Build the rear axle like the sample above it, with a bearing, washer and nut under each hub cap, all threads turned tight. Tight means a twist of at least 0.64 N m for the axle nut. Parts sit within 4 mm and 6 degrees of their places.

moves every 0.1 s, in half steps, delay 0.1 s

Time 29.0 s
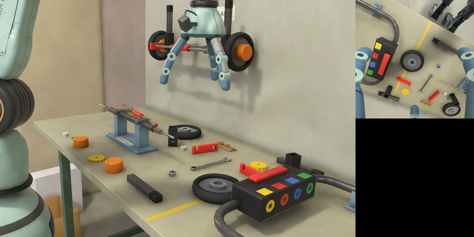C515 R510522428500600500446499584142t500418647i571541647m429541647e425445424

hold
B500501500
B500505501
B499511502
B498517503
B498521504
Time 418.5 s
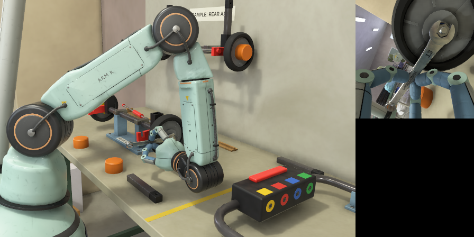C515 R479579484442496581497600502008t500482633i507506633m493505633e495497440

R500486500491500513500
R499486501491500513500
R499488501492500512500
R500492500493500507500
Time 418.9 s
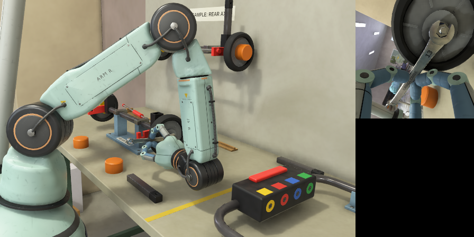C515 R479578484442497582490599497008t500482633i507506633m493506633e494495440

hold
R499496501m503496498
hold
hold
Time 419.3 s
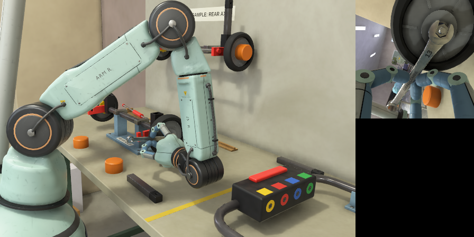C515 R479577484442497582486599494008t500483632i507507633m493506633e494495440

R499494501497500506500
R499490501493500510500
R499488501493500510500
R499488501493500507500
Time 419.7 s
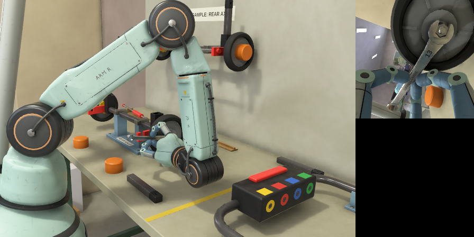C515 R479576484443497582482598491009t500483632i507507633m493507633e493494440

R499492501496500504500
Rt500501500
hold
R499496501
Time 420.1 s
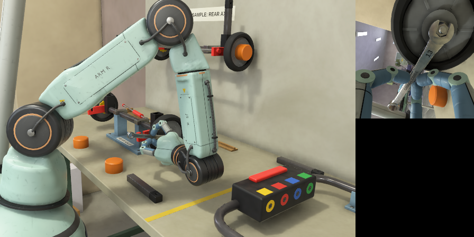C515 R479575484443497582479597489009t500484632i507508633m494507633e492493440

R499496501499500501500
R500492503496500504500
R500488503493500507500
R500488503495502509500
R500490503495502509500
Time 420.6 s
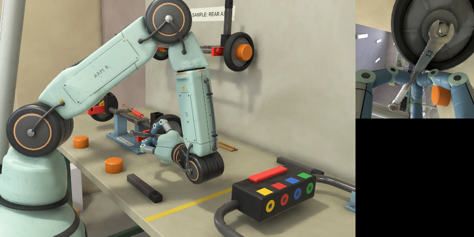C515 R479574484443497582475596485009t500484632i507508634m494508633e492492440

R500492503496500504500
hold
hold
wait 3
R500490503496500504500
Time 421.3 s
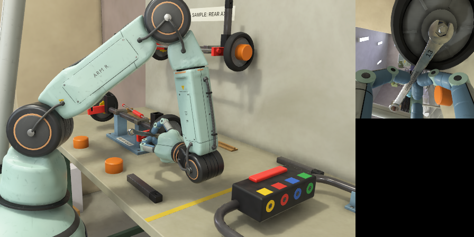C515 R479573484443497582472595483009t500484632i507508634m494509633e491492440

R502486504493500510500
R502488504495500509500
hold
hold
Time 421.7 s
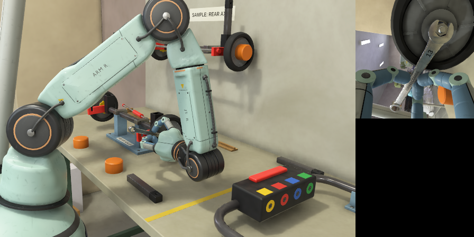C515 R479572484443497582467592480010t500484632i508509634m494509634e490491440

hold
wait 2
R502492504496500504500
R502488504492500509500
R502488504
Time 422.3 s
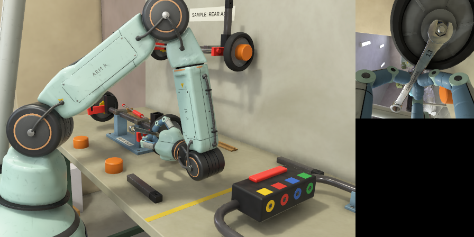C515 R479572484443498582465591478010t500484632i508509634m494510634e490490440

hold
hold
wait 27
R500500503504500496500
R499504501509500490500
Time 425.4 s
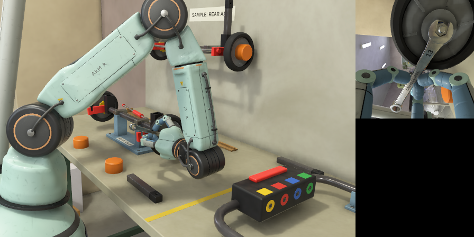C515 R480571484443498582463590477010t500484632i508509634m494510634e489490440

R497506500509500487500
R497506500508500488500
R499504501
R499502501503500497500t500502499
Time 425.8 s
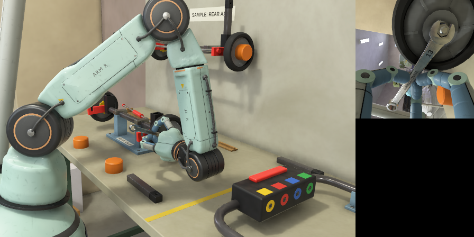C515 R479573484443497582471594483008t500483632i507507634m494506633e491491440

hold
hold
R499502499508502500500t500503499i496495497m504495497
R497506497516504501500t500505498i494494495m505494495
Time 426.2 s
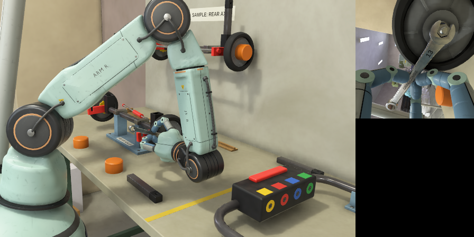C515 R479573484443497582471594484008t500482632i507506633m494506633e491491440

R493504493514502502500m506494495
R488502489510502501500i493494495
R481500485
R478498483
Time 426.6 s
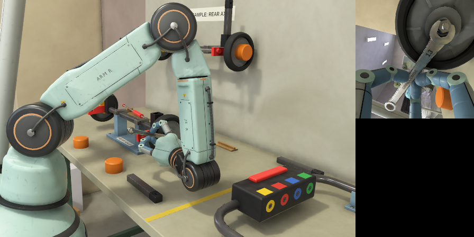C515 R478573483445488583470595494008t500482633i507506633m494505633e495496439

R485498489
hold
hold
R511504485496500496500
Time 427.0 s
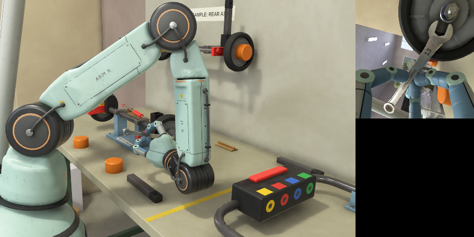C515 R475573481445488583470595494006t500481634i506504633m494504633e495496438

R523506472488500489500
R533510473479500478500
R537514483470498470500
R539516487467498468500
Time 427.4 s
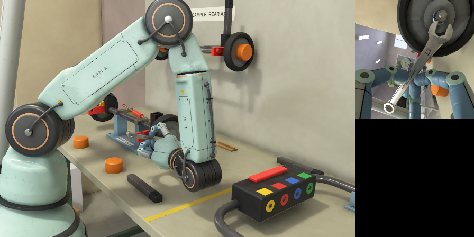C515 R479575476445500584478597486006t500481634i506504633m494504633e492492435

R539516487467498468500
R539514487466498466500
R538514488466498466500
R538516488466496466500
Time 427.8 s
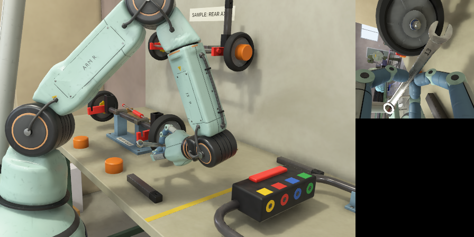C515 R488580473448534578503592461006t500481634i506504633m494504633e482481436

R539516487465494468500
R538516488465494468500t500506496
R536516490465494468500
R538516491465494468500
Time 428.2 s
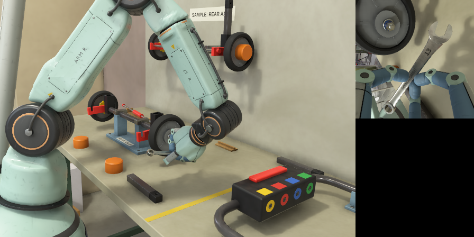C515 R496584470457565563526576440006t500481634i506504633m494504633e472474439

R539516490465494468500
R538516488463492469500
R536516490463492469500
R536518490465492471500
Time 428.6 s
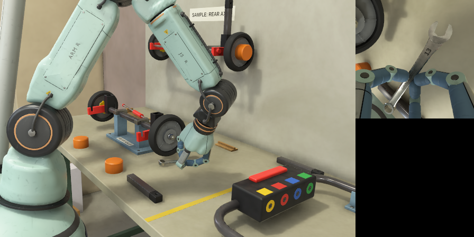C515 R505589467473588540544548424006t500481634i506504633m494504633e464470443

R536518490463492472500
R535518491462492473500
R532518494466492475500
R522524496476494481500
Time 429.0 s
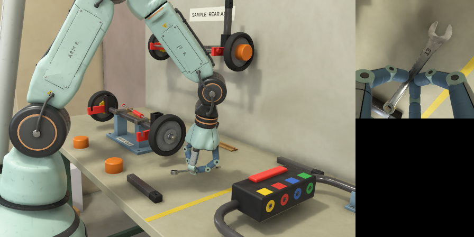C515 R514594464491599512556515419006t500481634i506504633m494504633e460469446

R511528497487496491500
R504520498
R501506499499500499500
R500500500
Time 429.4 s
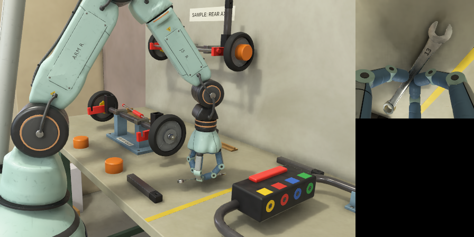C515 R517599463499600500560501420006t500481634i506504633m494504633e462470449

hold
R500500500501500501500
R499502499507500507500
R499506499516500512500
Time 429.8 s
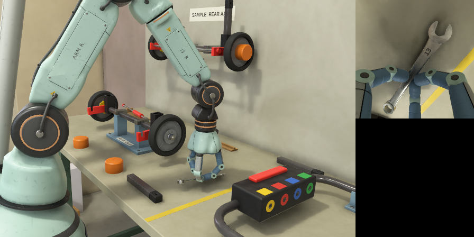C515 R517599463500600501560501420006t500481634i506504633m494504633e462470449

R500510497522500517500
R501514499529500521500
R501512501531500523500
R500512500531500523500
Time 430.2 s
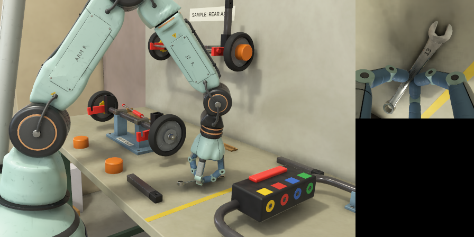C515 R517601463487598516558521421006t500481634i506504633m494504633e468473447

R499510499525500517500
R500508500516500512500
R499504501509500508500
hold
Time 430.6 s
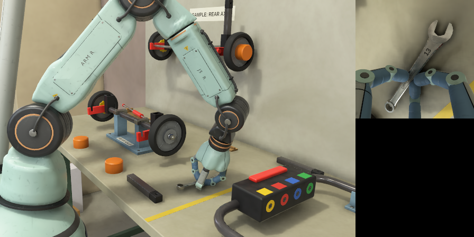C515 R517602464475591534554542427006t500481634i506504633m494503632e477479443

R499502499500500500500
hold
Ri495497497m505497497
R499502501t500503496i500500498m500500498
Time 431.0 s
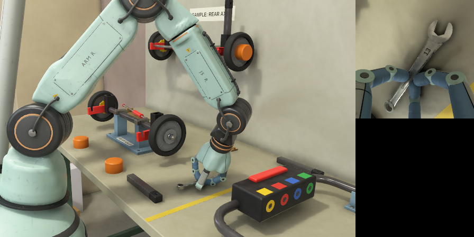C515 R517602464474590536554544428006t500481634i506503632m494503632e478479443

Rt500498498i509505500m491505500
Rt500494500i515509501m485509501
Rt500494500i516509501m484509501
Rt500496500i514509502m486509502
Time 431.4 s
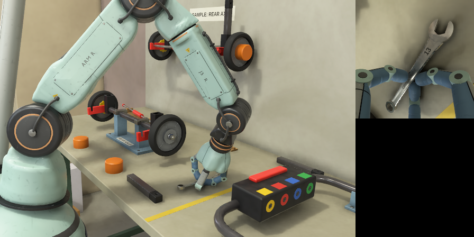C515 R516602464474590535554544428015t500479633i511506631m489506631e478479443

Ri511508502m488508502
Ri509507503
Ri508506503m492506503
Rm494505504
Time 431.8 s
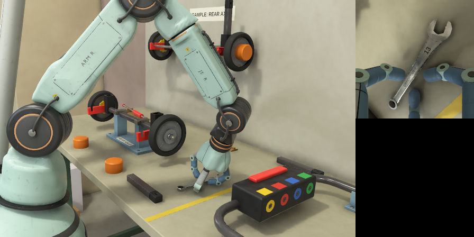C515 R516602464474590535554544428034t500475633i522512630m478512630e477479443

Ri506505504m495505504
Ri505505504m496505505
Ri504505504
hold
R500506500500500500500i503505505m496505505
R500502500494500495500m497505505
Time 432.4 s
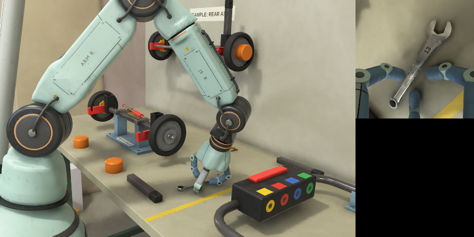C515 R517602464474590535554543428037t500475633i524513632m477513631e477479443

R499496501485500489500i502504504
R497486503475500483500i501504503
R497478503469500477500m499502501
R499474504468500476500i497497498m502498498
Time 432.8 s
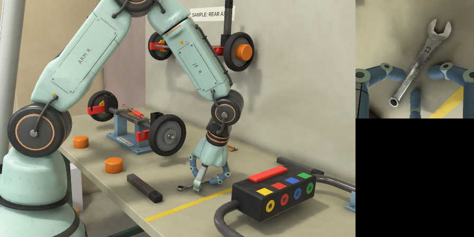C515 R516600464481595525557531424041t500475633i525517636m475517636e471475445

R499476504471500479500i497496497m504496497
R500482503478500483500i497496497
R500486503484500488500m502497498
R499494501491500495500
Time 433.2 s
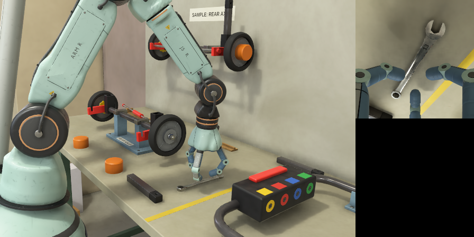C515 R517595464498600503560503420036t500475633i523513633m478514634e460469448

R500498500497500497500
hold
hold
R500522506500498500500
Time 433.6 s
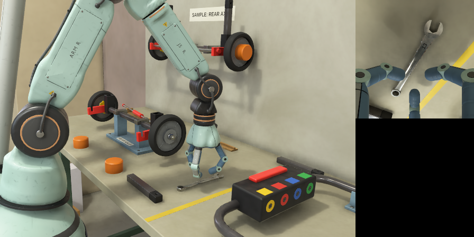C515 R517595464500600500560500420035t500475633i522513633m478512633e459469448

R502542507500494500500
R502542504
R500532503
R499518501
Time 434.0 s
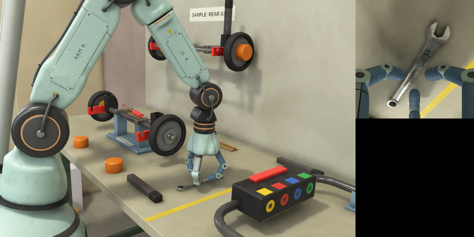C515 R517601465500600500562500421035t500475633i522513633m478512633e464471450

hold
Rt500503500i496497500m504498500
hold
Rt500503500m504498500
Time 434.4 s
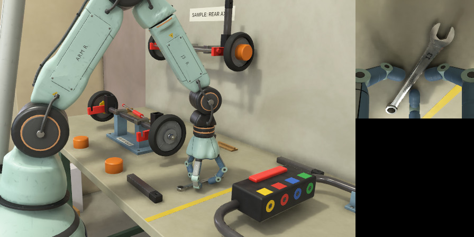C515 R517603465500600500562500421033t500476632i521512632m479512632e465472451

Rt500503500i496498500m504498500
Rt500503500i496498500m504498500
Rt500503500i496498500
Rt500503500i496498500m504498500
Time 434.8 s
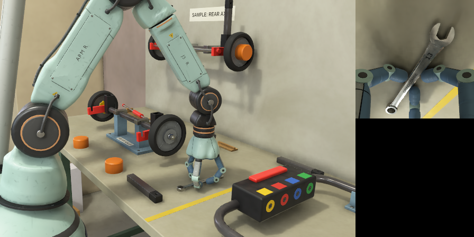C515 R517603465500600500562500421023t500480632i516509632m483509632e465472451

Rt500503501i496498501m504498501
Rt500499501
Ri496497500m504498500
Rt500498500i496497500m504497500
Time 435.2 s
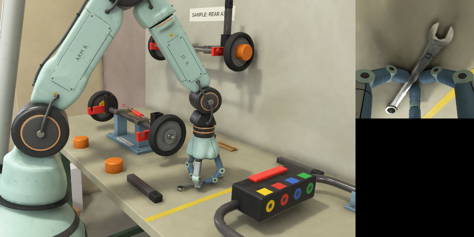C515 R517603465500600500562500421016t500482633i513508633m487508633e465472451

Ri496497500m504497500
Ri496497500m504497500
Ri496497500m504497500
Ri496497500m504497500
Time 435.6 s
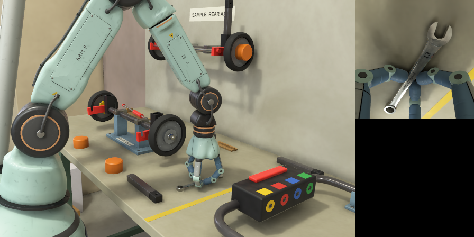C515 R517603465500600500562500421012t500480633i509506633m491506633e465472451

Ri496497500m504497500
Rt500504498i497498497m503498497
Rt500506498i496497496m504497496
Rt500507498i495497496m505497496
hold
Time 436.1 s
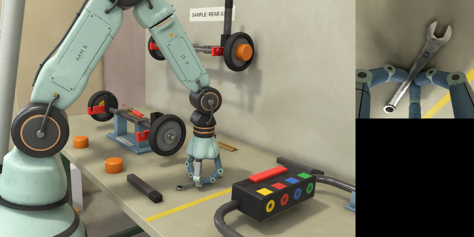C515 R517603465500600500562500421008t500480632i507505633m493505633e465472451

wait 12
R500502497
hold
R500500500
hold
hold
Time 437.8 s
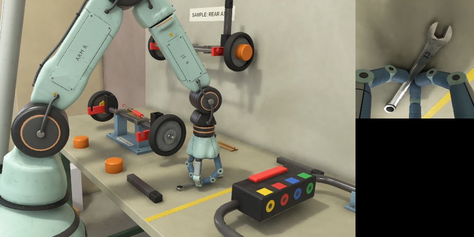C515 R517603465500600500562500421008t500481633i507505633m493505633e465472451

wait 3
R499492499i495496496
R499480499
R500474500
R503472503
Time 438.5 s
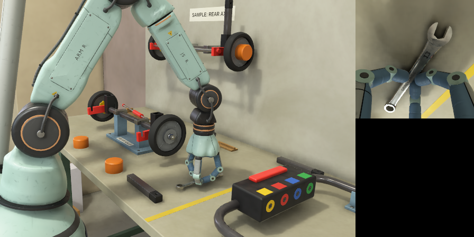C515 R517601465500600500562500421008t500481633i507505633m493505633e463471450

R505464507494492497500
R508454512488482495500
R512440519483472492500
R517426526477464490500
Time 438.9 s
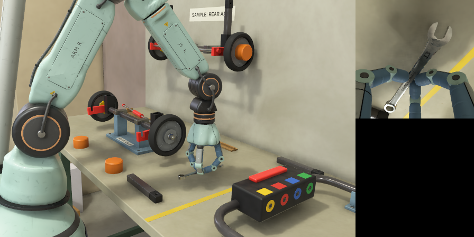C515 R518592467503600494569494428008t500481633i507505633m493505633e456468449

R518420530476462491500
R518422530474462493500
R520422529473462494500
R518422527471464496500
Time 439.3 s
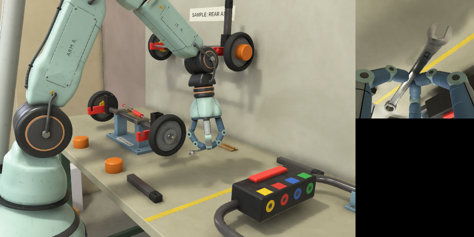C515 R522576472512597480584479450008t500481633i507505633m493505633e451466450

R518422527470464497500
R518422527470464497500
R518424530470466500500
R517424529469468501500
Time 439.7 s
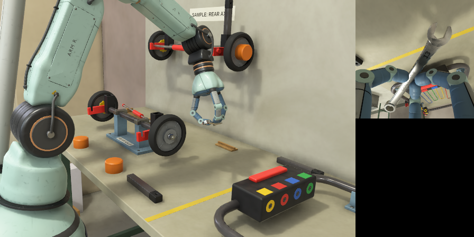C515 R526558477523591464593469481008t500481633i507505633m493505633e449466452

R518426527468468503500
R517430526468470503500
R514442521472478504500
R511458515480484504500
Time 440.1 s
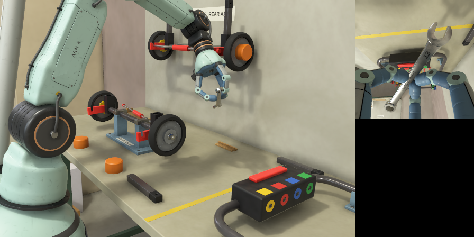C515 R530542483532581451595470512008t500481633i507505633m493505633e450467456

R506478508490492502500
hold
hold
hold
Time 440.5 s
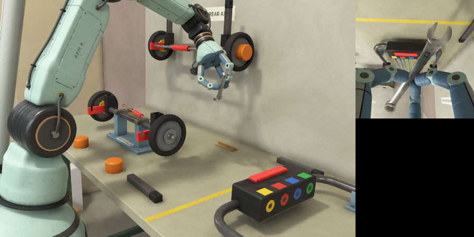C515 R532536485534577446594473521008t500481633i507505633m493505633e452468458

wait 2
B500501500
B499504500
B498506500
B497509500
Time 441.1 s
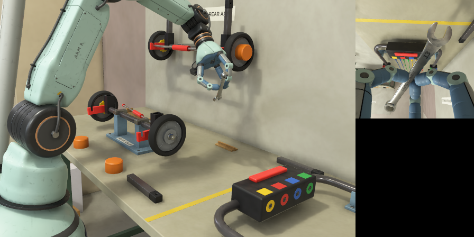C515 R531536486534577446594473521008t500481633i507505633m493505633e451468459

B497511500
B497513500
B496516500
B495518500
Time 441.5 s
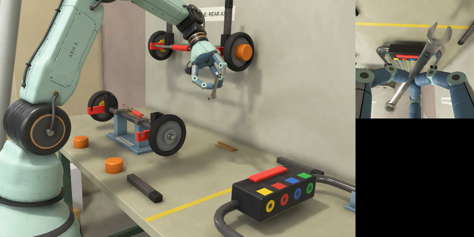C515 R527536489534577446594473521008t500481633i507505633m493505633e447468462

B494520500
B494522500
B494525500
B493526500
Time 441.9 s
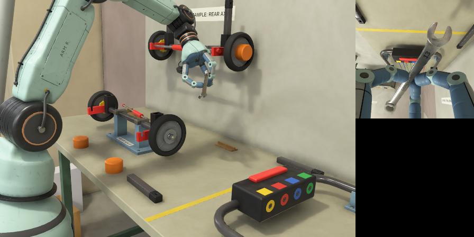C515 R519536495534577446594473521008t500481633i507505633m493505633e440468467

B492528500
B492529500
B491531500
B491533499
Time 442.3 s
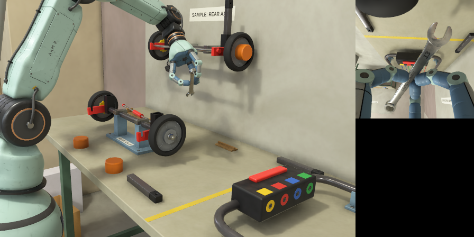C515 R509536503534577446594473521008t500481633i507505633m493505633e431468475

B491534499
B491536500
B490537500
B490537500
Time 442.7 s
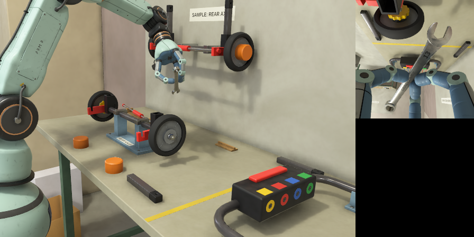C515 R497536513534577446594473521008t500481633i507505633m493505633e418468485

B490537500
B489538500
B489539500
B489539500
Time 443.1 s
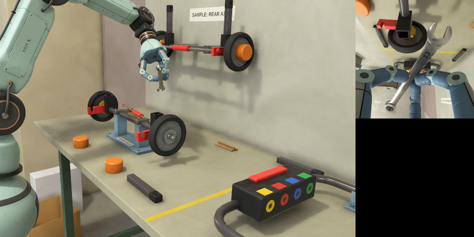C515 R483536524534577445594473521008t500481633i507505633m493505633e405468496

B489540500
B489540500
B489540500
B490539500
